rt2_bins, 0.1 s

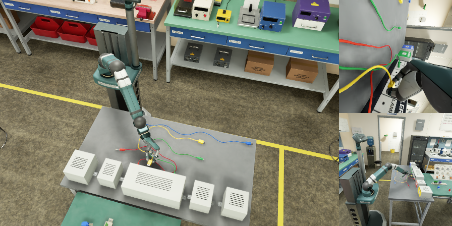R 656 525 922, 80 0 -61, 1 100 2, 7, tips 17 31 124, 16 62 125, 7 45 63. Base. Camera 1360 837 2369, -59 -17 -79, -28 96 0

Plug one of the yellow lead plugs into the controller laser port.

0 130 133 125 128 128 130 255 128 128 128 128 128 128 128 128 128 128 128 128
